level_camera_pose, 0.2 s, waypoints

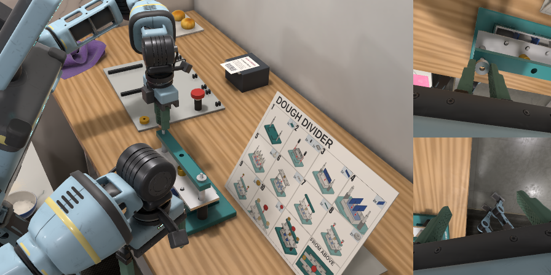R -97 731 593, 0 100 0, -65 0 -76, 110. L -122 792 1094, -1 100 0, 48 0 -88, 23. Base. Camera 1789, -1 61 79, 100 1 0
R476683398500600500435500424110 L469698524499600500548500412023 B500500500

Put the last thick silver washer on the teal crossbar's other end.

L469699524500600500548500412000
